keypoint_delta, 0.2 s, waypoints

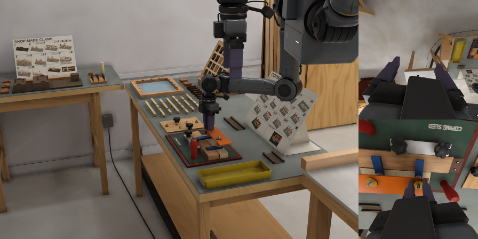R 117 792 1927, 0 100 0, -53 0 85, 23. L 124 290 1079, 0 100 0, -4 0 100, 94. Base. Camera 883, -1 36 93, 100 2 0

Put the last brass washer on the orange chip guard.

R501500499507501489490500514 L500500500 B500500500
